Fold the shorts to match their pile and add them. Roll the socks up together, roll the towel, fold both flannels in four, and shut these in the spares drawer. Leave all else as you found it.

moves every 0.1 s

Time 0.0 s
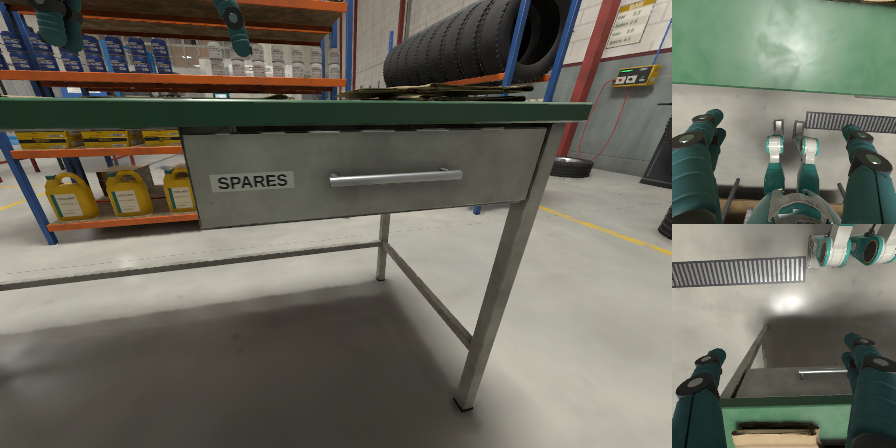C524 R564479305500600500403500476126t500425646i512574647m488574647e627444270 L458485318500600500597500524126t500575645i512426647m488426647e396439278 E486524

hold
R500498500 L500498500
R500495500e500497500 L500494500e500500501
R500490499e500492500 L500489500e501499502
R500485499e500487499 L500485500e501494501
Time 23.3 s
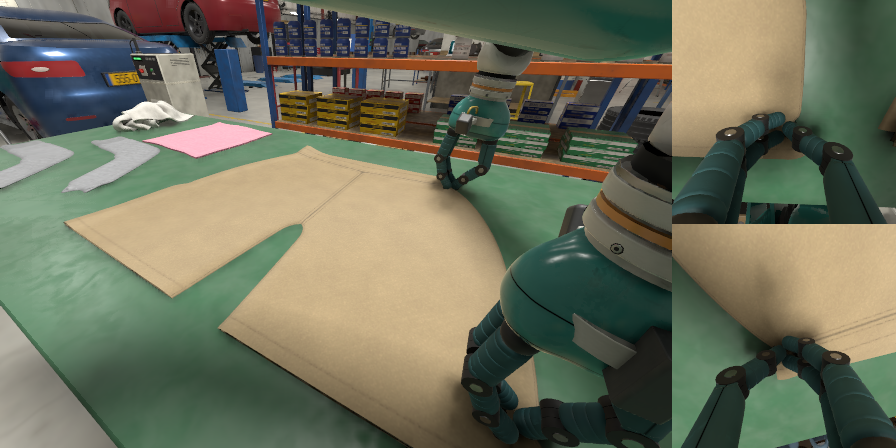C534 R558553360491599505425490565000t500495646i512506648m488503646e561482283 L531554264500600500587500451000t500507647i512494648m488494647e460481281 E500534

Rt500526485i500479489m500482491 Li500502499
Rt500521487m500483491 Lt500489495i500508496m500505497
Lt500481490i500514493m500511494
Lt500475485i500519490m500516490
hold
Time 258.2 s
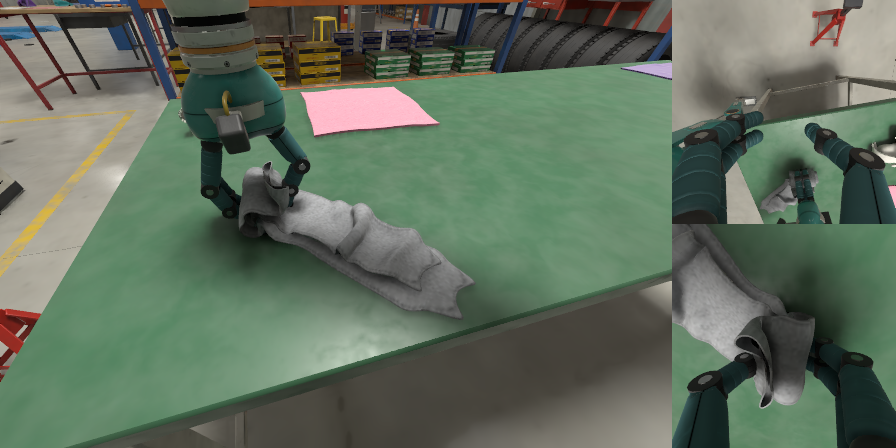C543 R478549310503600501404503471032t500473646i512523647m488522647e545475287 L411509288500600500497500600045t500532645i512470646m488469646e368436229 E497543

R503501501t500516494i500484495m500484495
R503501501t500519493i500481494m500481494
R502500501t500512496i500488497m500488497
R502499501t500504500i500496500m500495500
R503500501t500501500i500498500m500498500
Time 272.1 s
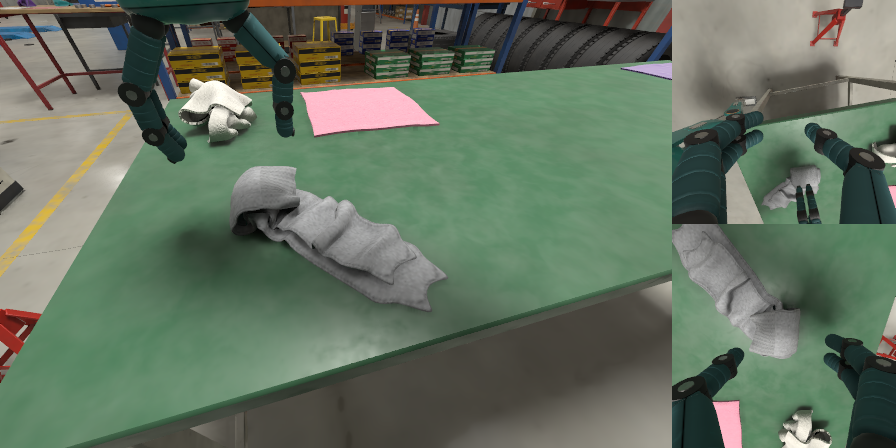C543 R474527309503600501404503471090t500446645i512553647m488553647e543460288 L411509288500600500497500600045t500532645i512470646m488469646e368436229 E497543

R503499499500496500500t500512500i500492500m500492500
R506498498500491500500t500514500i500488500m500488500
R508498497499489500500t500512500m500488500
R508498496499489500500t500499500i500499500m500499500
R509498496500489500500t500505500i500495500m500495500
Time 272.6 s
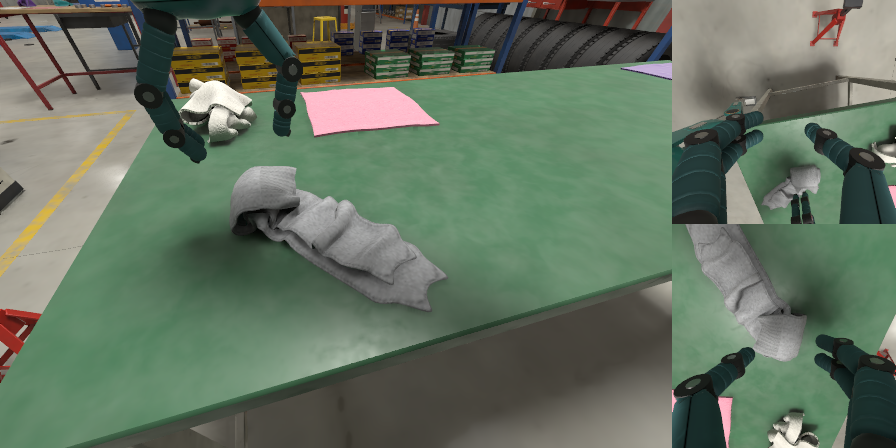C543 R477526307502600501410503457067t500458646i512543647m488542647e546460288 L411509288500600500497500600045t500532645i512470646m488469646e368436229 E497543

R509498496500488500500t500498500m500497500
R509498496499487501500t500501500i500496500
R509499495499487501500t500506499i500495499m500495499
R509499495500487500500t500515498i500491499m500490499e510496501
R509498495500486500500t500503500i500498500m500498500e509495501
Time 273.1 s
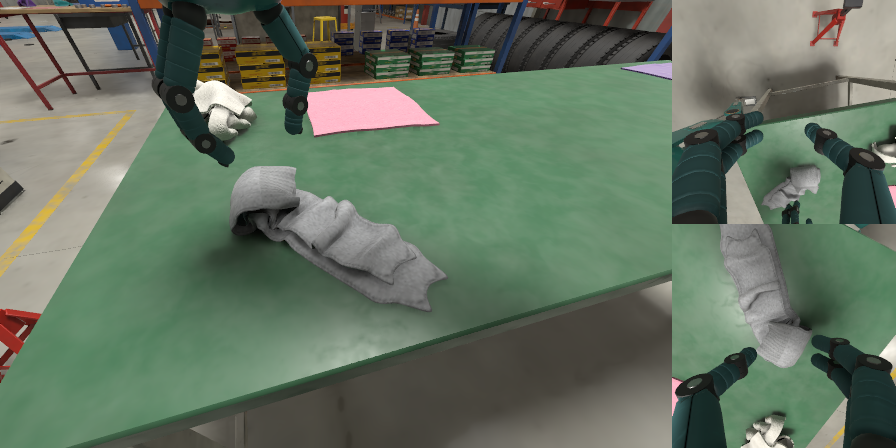C543 R482525305501600501423502436056t500464645i512537646m488536646e553459289 L411509288500600500497500600045t500532645i512470646m488469646e368436229 E497543

R510498496499485500500t500496500i500502500m500503500
R510499495499485500500t500492501
R510499495499485500500
R510499495499485500500
R510500495500485500500
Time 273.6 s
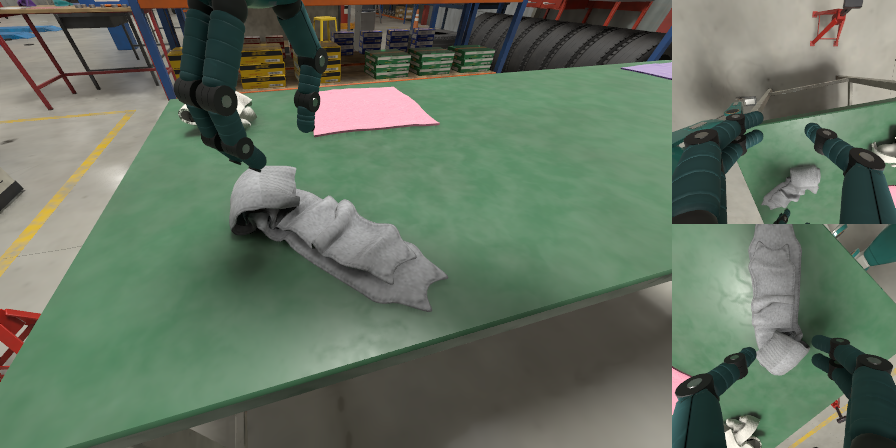C543 R487524302501600501444501417061t500460645i512538646m488539646e559458289 L411509288500600500497500600045t500532645i512470646m488469646e368436229 E497543

R509500495500484500500
R509500495499484500500
R510500495499484500500
R509500495499484501500
R509500495499484501500
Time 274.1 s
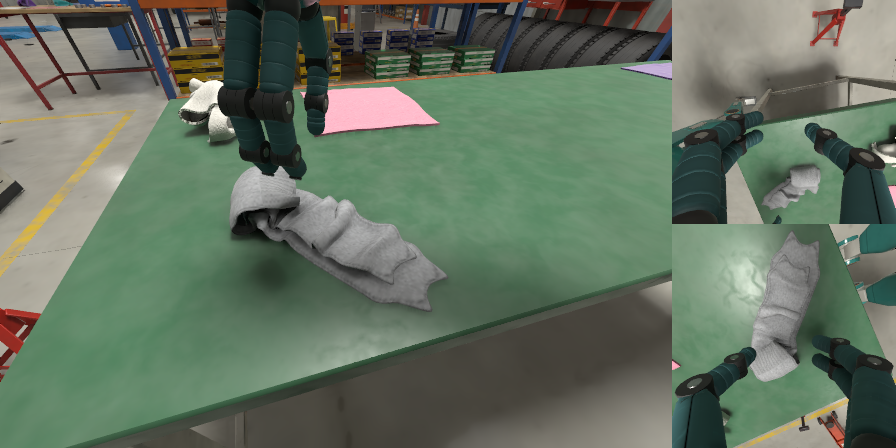C543 R492524299500600500473500404062t500460646i512538646m488539646e565459289 L411509288500600500497500600045t500532645i512470646m488469646e368436229 E497543

R509500494500484500500e509497499
R508500495500484500500e508496499
R508501495499484500500
R508502495499484500500
R508502495500484500500
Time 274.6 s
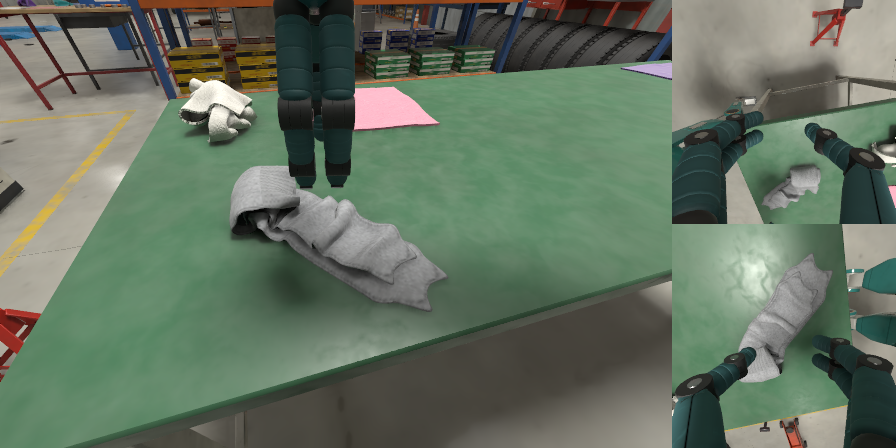C543 R497524296500600500504500400062t500460646i512538646m488539646e570458288 L411509288500600500497500600045t500532645i512470646m488469646e368436229 E497543

R508503495500484500500
R508503495500484500500
R507503495500485500500
R506503495500485500500
R507504496500485500500
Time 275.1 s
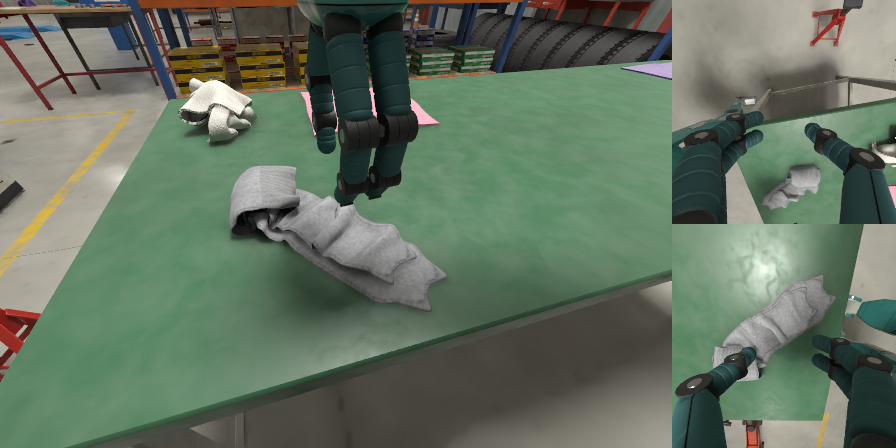C543 R501526293500600500534500406062t500460646i512538646m488539646e574459288 L411509288500600500497500600045t500532645i512470646m488469646e368436229 E497543

R507505496500485500500
R506505496500486500500
R505504496500487500500
R505504496500487500500
R505504496500487500500
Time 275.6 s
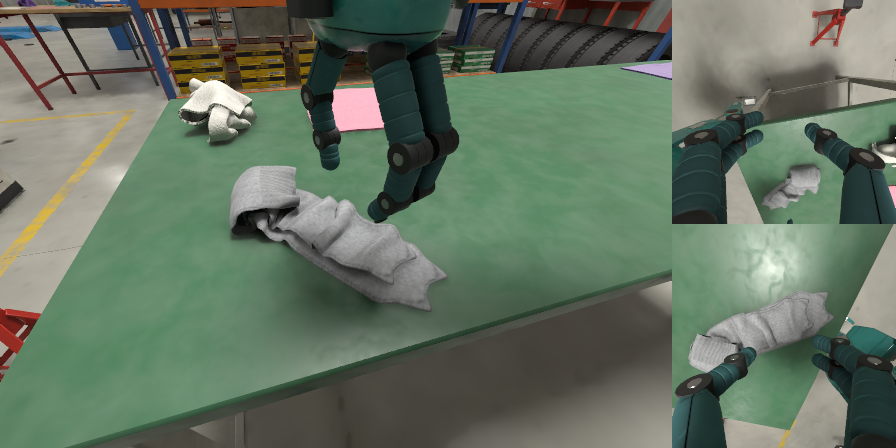C543 R504529291500600500558500418062t500460646i512538646m488539646e578461287 L411509288500600500497500600045t500532645i512470646m488469646e368436229 E497543

R505505496500488500500
R505505497499489500500e503499499
R504504497499489500500
R503503497500489500500
R504504497500490500500
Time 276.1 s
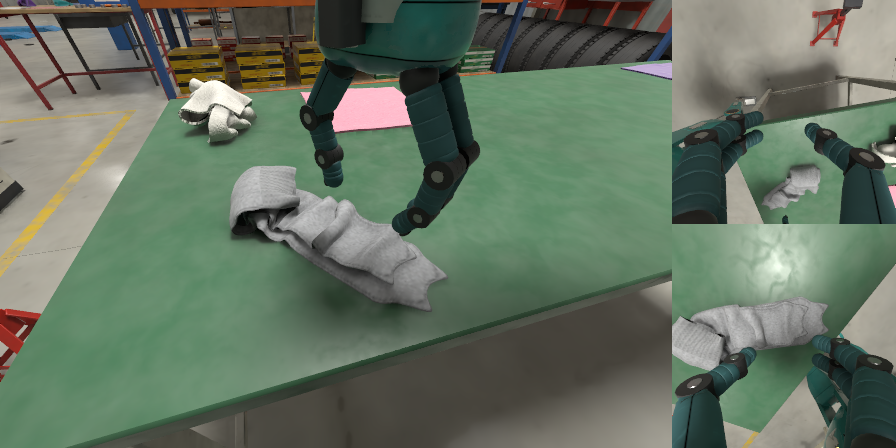C543 R507531289500600500574500433062t500460646i512538646m488539646e580461286 L411509288500600500497500600045t500532645i512470646m488469646e368436229 E497543

hold
R501501499
hold
hold
R504503499t500496500i500505501m500504501
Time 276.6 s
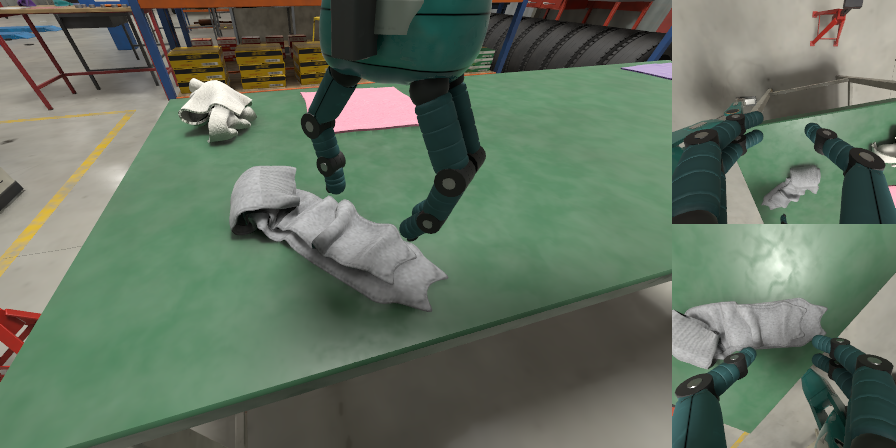C543 R507532288500600500577500437062t500460646i512538646m488539646e581461286 L411509288500600500497500600045t500532645i512470646m488469646e368436229 E497543

R509506497501499500500
R511508496501499501500i500504500
R511509495t500498500m500501500
R510510495501499501500
R509511497501499501500
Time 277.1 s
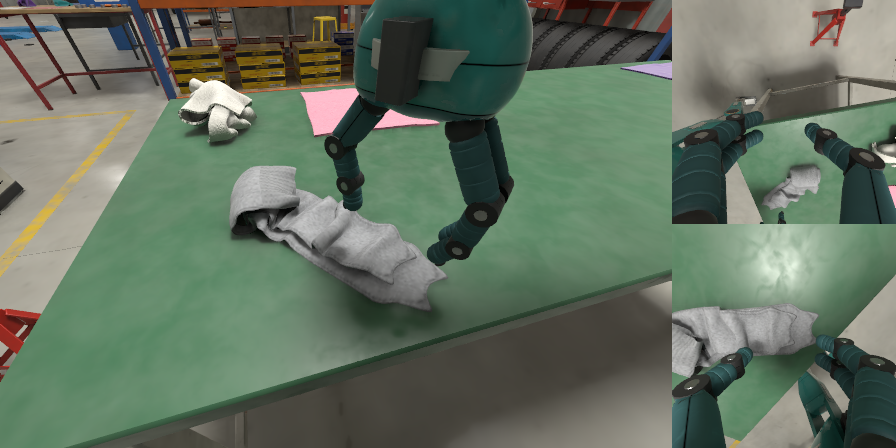C543 R513536286498600501578502438069t500456646i512543647m488543647e586463284 L411509288500600500498500600045t500532645i512470646m488469646e368436229 E497543

R508513497
R506514497501500501500
R502513499
R501514500500499501500
R500514500
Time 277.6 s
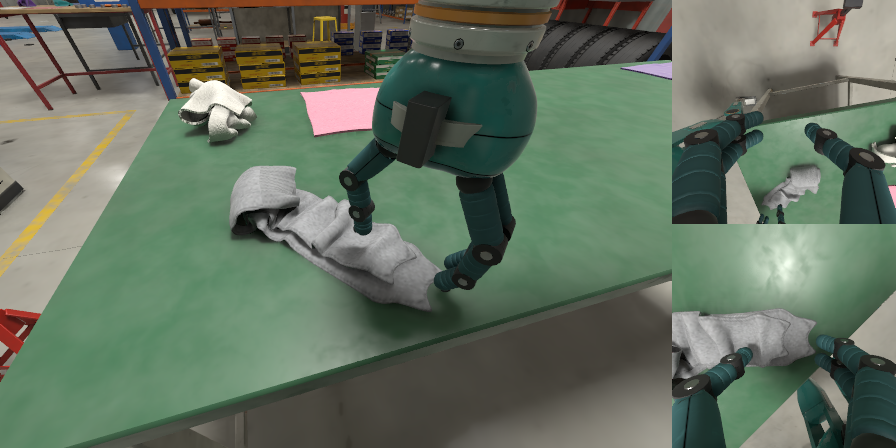C543 R515544285497600502579504438070t500456646i512543646m488543647e589468283 L411509288500600500497500600045t500532645i512470646m488469646e368436229 E497543

R500513500500500500500
R500513500
R500511500
R500506500
R500502500
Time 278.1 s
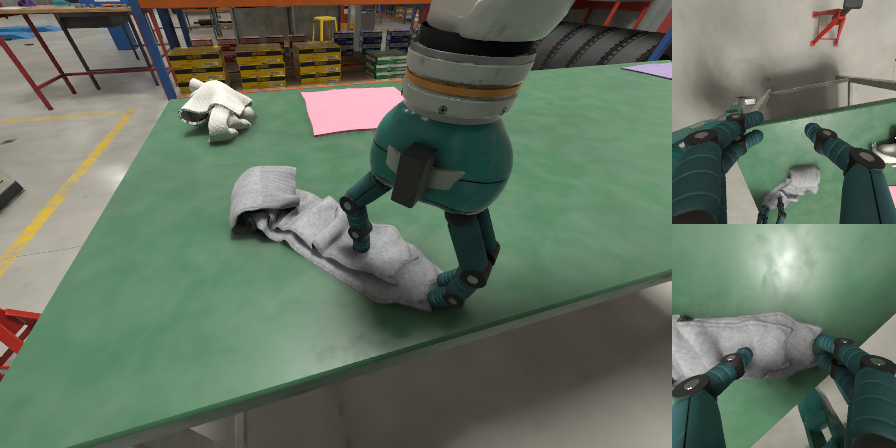C543 R515549285497600502579504438070t500456646i512543646m488543647e588472283 L411509288500600500497500600045t500532645i512470646m488469646e368436229 E497543

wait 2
R499501500t500505500i500495500m500495500
R498501501
R497501502t500505500i500495500
R498501502t500505500i500495500m500495500
R498501502t500505500i500495500m500495500
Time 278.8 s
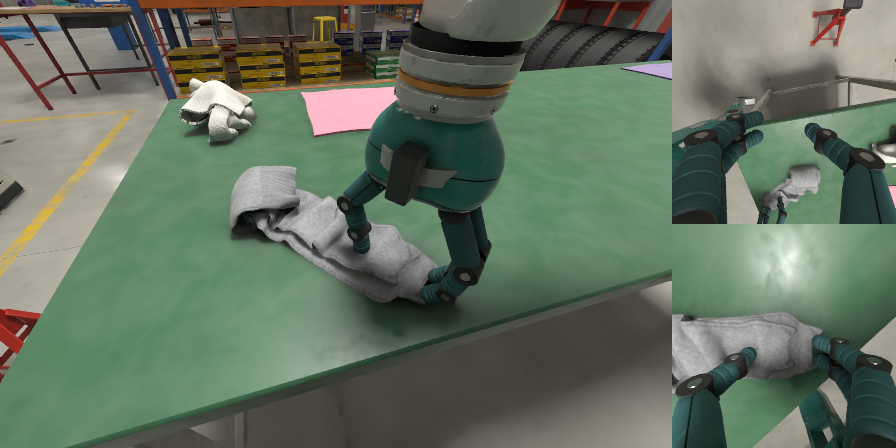C543 R514550286497600502579504438061t500461646i512538646m488539647e588472283 L411509288500600500497500600045t500532645i512470646m488469646e368436229 E497543

R498501502t500505500i500495500m500495500
R498501502t500505500i500495500m500495500 L500500500
R497501502t500505500i500495500m500495500
R497501502t500505500i500495500m500495500
R498501501t500505500i500495500m500495500
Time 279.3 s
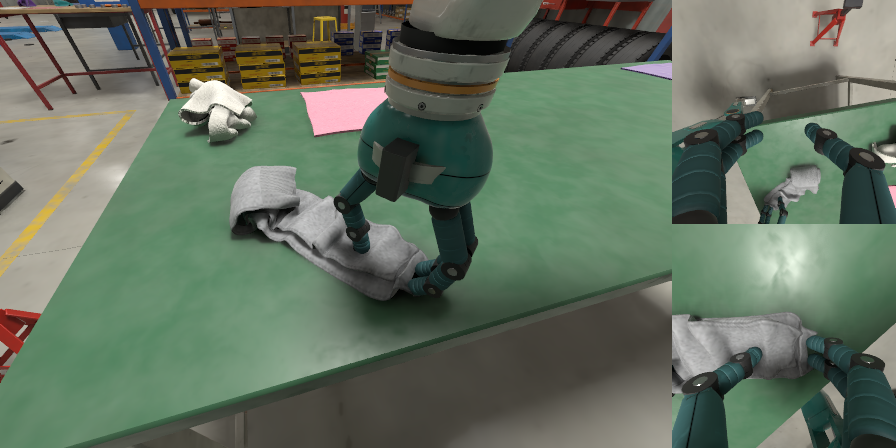C543 R513550287497600502579504438048t500468645i512531647m488533647e586472284 L411509288500600500498500600045t500532645i512470646m488469646e368436229 E497543

R498501501t500505500i500495500m500495500
R498501502t500505500i500495500m500495500
R498501502t500505500i500495500m500495500
R498501502t500505500i500495500m500495500
R498501502t500505500i500495500m500495500
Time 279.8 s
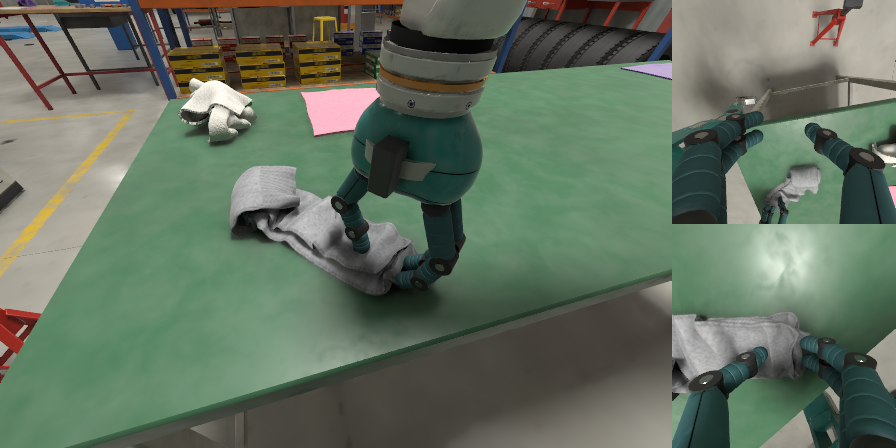C543 R512550288497600502579504438035t500474645i512524647m488527647e585472284 L411509288500600500497500600045t500532645i512470646m488469646e368436229 E497543

R498501501t500505500i500495500m500495500
R498501501t500505500i500495500m500495500
R498501502t500505500i500495500m500495500
R498501502t500505500i500495500m500495500
R498501501t500505500i500495500m500495500
